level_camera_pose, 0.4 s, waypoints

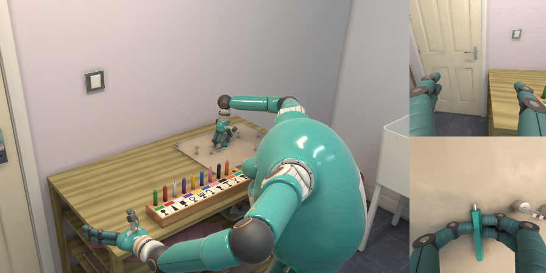R 113 975 1854, -1 100 0, -68 -1 -74, 10, tips 0 -15 128, 12 12 129, -12 12 130. L -256 772 979, -72 5 70, 70 6 71, 126, tips 0 75 145, 12 -74 147, -12 -74 147. Base. Camera 977, 1 45 89, 100 -3 0
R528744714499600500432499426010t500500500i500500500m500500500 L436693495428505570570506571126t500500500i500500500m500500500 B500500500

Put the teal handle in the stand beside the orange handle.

R528740714499600500432499427000t500512493i500489494m500489494
